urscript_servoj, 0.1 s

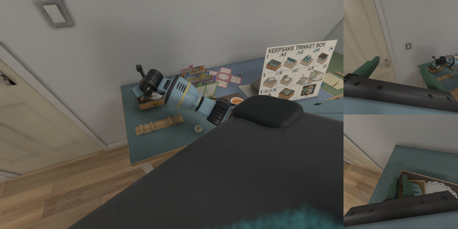R joints 67 24 -40 86 -153 65 23, 682 -175 73, 68 17 -71, 24 -97 0, 13. L joints 49 64 55 123 -77 85 -16, 335 433 551, 87 -48 -6, -47 -79 -39, 110. Torso joints 433. Base. Head -34 53. Camera 157 -42 534, 50 -34 -79, -56 -83 0
servoj([1.1632, 0.4116, -0.6962, 1.4944, -2.6694, 1.1335, 0.4043]) # right
rq_move(225) # right
servoj([0.8472, 1.1092, 0.9555, 2.1478, -1.3392, 1.4790, -0.2778]) # left
rq_move(0) # left
set_torso([0.433])
set_base([0.000, 0.000, 0.0000])
set_head([-0.5993, 0.9204])

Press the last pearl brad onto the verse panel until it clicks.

servoj([1.1609, 0.3990, -0.7070, 1.4476, -2.6650, 1.1193, 0.3931]) # right
rq_move(255) # right
servoj([0.8488, 1.1161, 0.9456, 2.1437, -1.3408, 1.4695, -0.2785]) # left
set_torso([0.432])
set_base([0.000, 0.000, 0.0003])
set_head([-0.5977, 0.9198])
